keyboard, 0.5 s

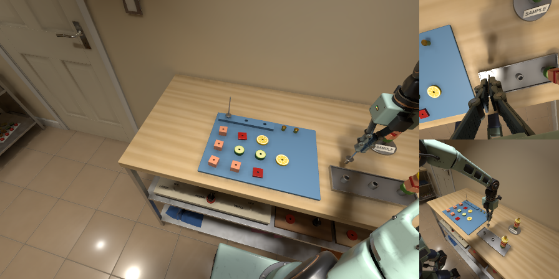R 487 514 386, 0 100 0, 97 0 -26, 3. Base. Camera 659, 0 78 63, 100 0 0

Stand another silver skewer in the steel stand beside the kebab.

> d73 s52 x3
